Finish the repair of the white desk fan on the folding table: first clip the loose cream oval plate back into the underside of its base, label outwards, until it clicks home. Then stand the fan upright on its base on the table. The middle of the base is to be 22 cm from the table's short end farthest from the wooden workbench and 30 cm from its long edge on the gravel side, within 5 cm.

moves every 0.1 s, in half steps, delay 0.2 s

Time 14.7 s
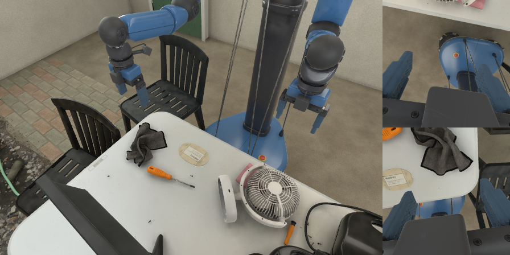C548 R448627403500600500421500561094e494581467 L574631370500600500421500561094e608598438

hold
R500504500 L500504500
R500518500e500518500 L500518500e500518500
R500534500e500536500 L500534500e500536500
R500546500e502544501 L500546500e502544501
R500550500e502542501 L500550500e501542503
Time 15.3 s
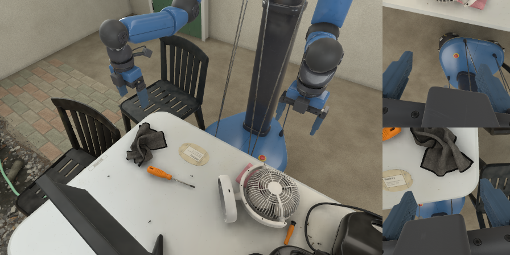C548 R448632403500600500421500561094e494585467 L574635370500600500421500561094e608601438

R500546500e502542501 L500546500e501540503
R500540500e500540500 L500540500e500540500
R500536500e500540500 L500536500e500540500
R502530501e500540500 L502530501e499540497
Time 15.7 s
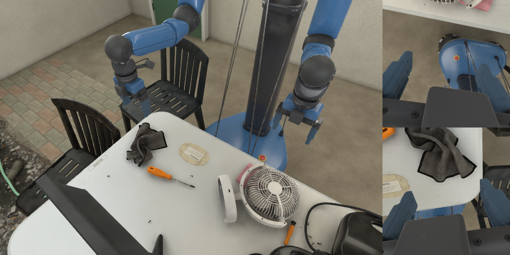C548 R448642403500600500421500561094e494594467 L574645370500600500421500561094e608610438

R500516500e498530499 L500516500e497530496
hold
R500498500
hold
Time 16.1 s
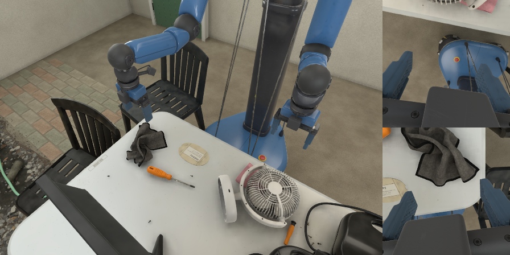C548 R448646402500600500421500561094e494600467 L574649369500600500421500561094e608617438

hold
R510506498500490500500 L488502489500508500470
R522512493500478500500 L472506472500518500500
R533518488500466500500 L451510452500530500500
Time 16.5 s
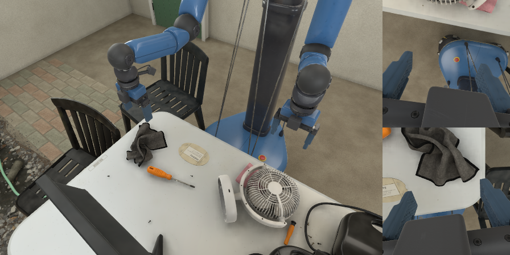C548 R449647403500600500419500559094e495600467 L573649369500600500423500563094e607616437

R542524484500456500500 L434512436500540500500
R548528482500450500500 L427512428500544500500
R549528485500450500500 L427512428500546500500
R549528485500450500500 L427510428500546500500
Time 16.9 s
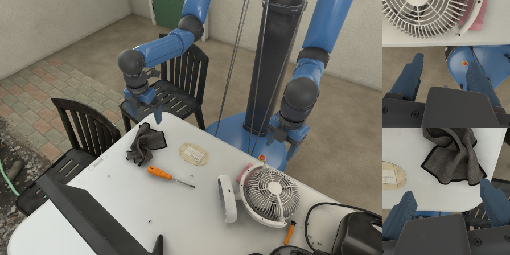C548 R458651399500600500405500531094e499602467 L560652356500600500443500582064e599613423

R549528485500450500500 L426510430497544501500
R547526484500450500500 L430510432497544501500
R547526484498450499500 L434512436499542502500
R549528485498450499500 L452508450499530502500
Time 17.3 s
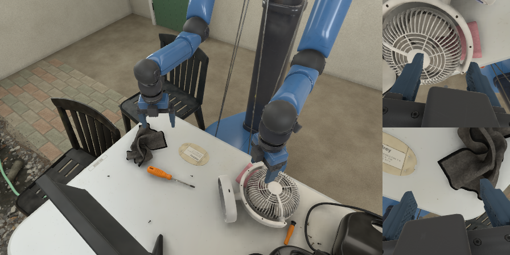C548 R468658396500600500400500493094e504603467 L544655340500600500474500596064e587606407

R549528485500450500500 L471504469500518500500
R549526485500450500500 L487502486500510500500
R549524485500450500500
R549524485500452500500
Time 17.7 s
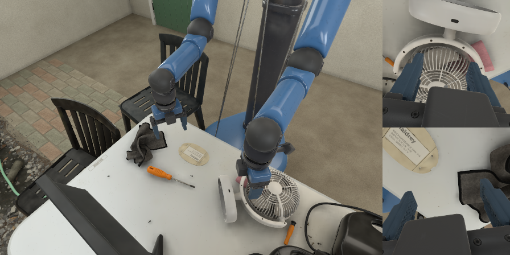C548 R478664392500600500410500456094e508604467 L537656333500600501490499599064e581599399

R544524485500456500500
R533518488498466499500
R522512493498476499500
R510506498
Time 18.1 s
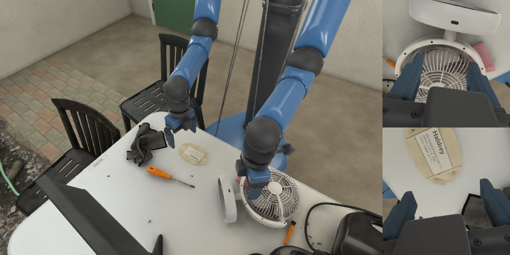C548 R488669389500600500429500429094e512604465 L537656333500600501490499600064e581600399

R503502499500498500500
hold
R500498500
R500500500 L497500501
R506510497500498500500 L483502498501500503500
R515520490500496500500 L470506498503502504500
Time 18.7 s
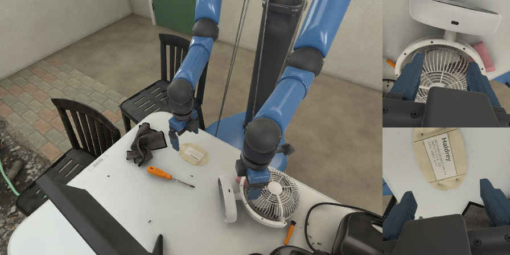C548 R489670389500600500433500426094e512604465 L537656333500600501490500600064e581600399

R523532483500492500500 L467518499505502503500
R527544478500490500500 L473532500
R524546481500492500500 L485536499501500503500
R515540488500496500500 L495536502
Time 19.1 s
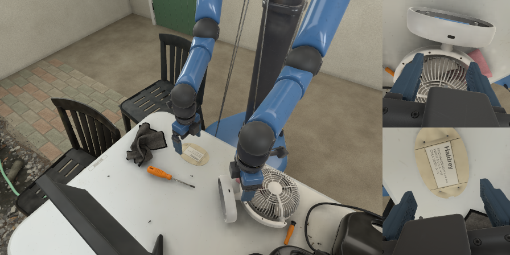C548 R493675386500600500436500423094e513602461 L531659332498600503491497600064e577596396

R505532496 L499534502
R502524501 L499534502500500500500
R500514500 L499534502
R500508500 L499532502
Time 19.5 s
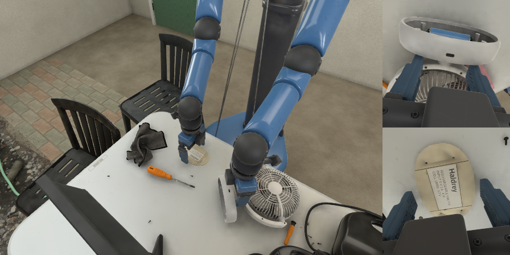C548 R495684384500600500439500421094e513599457 L529667332497600503491496600064e576595395

L499524502
L500516500
L500508500
L500502500
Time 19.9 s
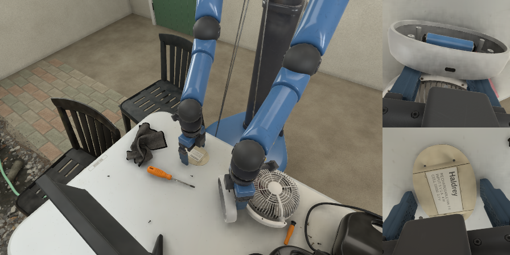C548 R495685384500600500438500421094e513599456 L529673333497600504491496600064e575593394

hold
hold
R500502500500500500486 L500500500500500500478
hold
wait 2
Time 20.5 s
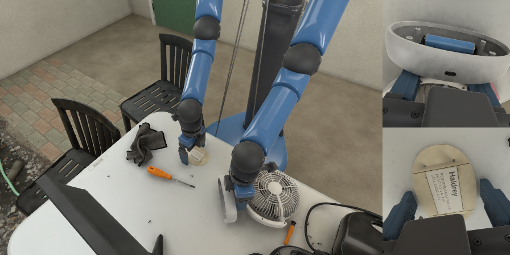C548 R495685383500600500438500421094e513598456 L529674333497600503491496600064e575593394

hold
hold
hold
hold
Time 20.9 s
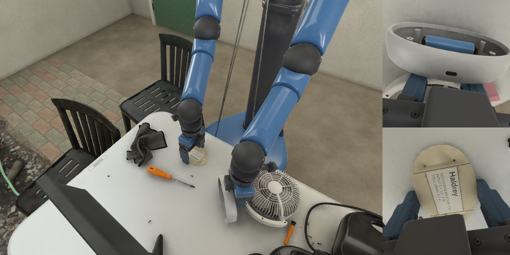C548 R495685383500600500438500421085e513598456 L529674333497600503491496600045e575593394

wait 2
R499494502 L500492500
R499478502 L500480500
R499456502501504498500 L500460500
R499440502502510492500 L501442503499502502500
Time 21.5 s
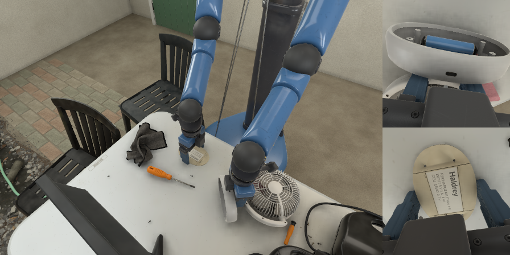C548 R495684383500600500438500421085e513600458 L529673333497600504491496600044e576594394

R497438501503520486500 L499436506501504507500
R494444499506530480500 L496444512502508513500
R491452495508536477500 L494452512502512517500
R489456494508540472500 L493458514502514522500
